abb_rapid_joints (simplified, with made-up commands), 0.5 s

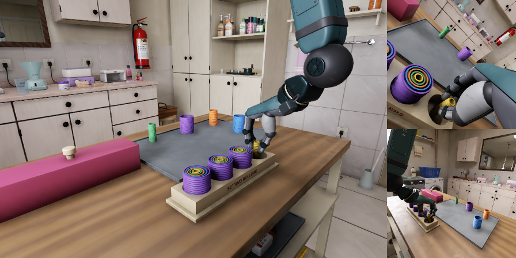R joints 9 65 134 -63 -4, 436 -48 59, 11 -6 -99, 99 -11 12, 9, tips 16 33 124, 24 57 125, 6 57 125. Torso joints 808. Camera 138 417 274, 72 -62 -30, -66 -75 -2
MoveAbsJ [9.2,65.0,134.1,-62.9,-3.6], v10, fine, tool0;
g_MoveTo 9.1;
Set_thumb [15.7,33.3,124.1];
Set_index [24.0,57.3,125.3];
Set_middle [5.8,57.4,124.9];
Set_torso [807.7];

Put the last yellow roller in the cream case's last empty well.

MoveAbsJ [9.1,65.0,134.1,-62.8,-3.6], v10, fine, tool0;
g_MoveTo 25.0;
Set_thumb [15.7,27.5,124.2];
Set_index [24.2,67.4,125.3];
Set_middle [5.8,66.3,125.0];
